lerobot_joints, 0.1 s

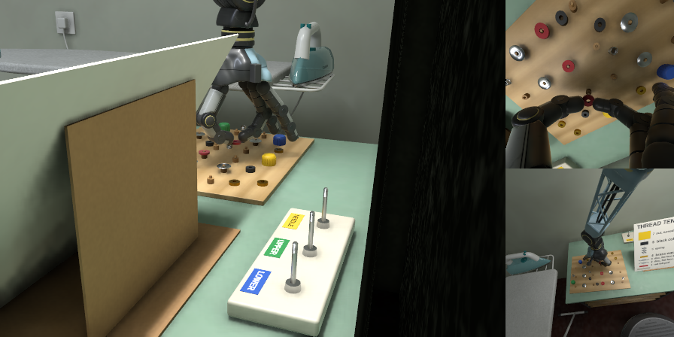R joints -19 44 13 109 -18 30 -4, 612 299 811, 0 0 -100, 67 74 0, 13, tips 0 -21 158, 30 111 168, 0 15 160, -30 111 168. Torso joints 496. Camera 843 -566 1077, -21 92 -34, 97 23 2
{"j1.pos": -18.5, "j2.pos": 43.5, "j3.pos": 12.7, "j4.pos": 108.9, "j5.pos": -18.2, "j6.pos": 29.5, "j7.pos": -4.1, "grip.pos": 8, "thumb_x.pos": 0.0, "thumb_y.pos": -21.3, "thumb_z.pos": 158.1, "index_x.pos": 30.3, "index_y.pos": 111.0, "index_z.pos": 167.6, "middle_x.pos": 0.0, "middle_y.pos": 14.7, "middle_z.pos": 160.3, "ring_x.pos": -30.3, "ring_y.pos": 111.0, "ring_z.pos": 167.7, "t1.pos": 496.4}

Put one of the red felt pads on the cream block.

{"j1.pos": -18.2, "j2.pos": 43.3, "j3.pos": 12.9, "j4.pos": 108.6, "j5.pos": -18.1, "j6.pos": 30.1, "j7.pos": -4.4, "grip.pos": 0, "thumb_x.pos": 0.0, "thumb_y.pos": -19.5, "thumb_z.pos": 156.9, "index_x.pos": 30.3, "index_y.pos": 109.1, "index_z.pos": 169.1, "middle_x.pos": 0.0, "middle_y.pos": 11.6, "middle_z.pos": 158.4, "ring_x.pos": -30.3, "ring_y.pos": 109.1, "ring_z.pos": 169.1, "t1.pos": 496.5}
